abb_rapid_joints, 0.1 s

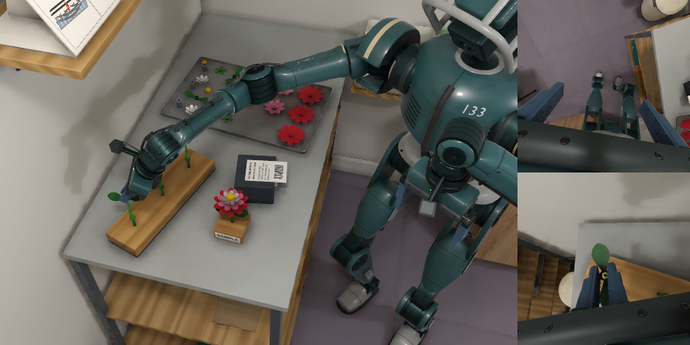R joints 76 36 -69 44 45 -70 -125, 689 -468 170, 40 -40 -83, -70 -71 1, 12. L joints 112 38 -77 104 -66 110 -108, 390 147 400, 0 0 -100, 0 -100 0, 110. Torso joints 422. Base. Camera 997 346 1197, -44 -47 -76, -73 68 0
T_ROB_R: MoveAbsJ [76.5,36.0,-69.1,43.8,45.5,-69.9,-125.1], vmax, fine, tool0;
T_ROB_R: g_MoveTo 12.1;
T_ROB_L: MoveAbsJ [111.8,38.3,-77.3,103.8,-65.8,110.3,-108.2], vmax, fine, tool0;
T_ROB_L: g_MoveTo 110.0;
Set_torso [422.0];
Set_base [0.0,0.0,0.0];

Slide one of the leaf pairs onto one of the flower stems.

T_ROB_R: MoveAbsJ [76.0,35.4,-69.1,42.7,45.3,-69.0,-125.2], vmax, fine, tool0;
T_ROB_R: g_MoveTo 0.0;
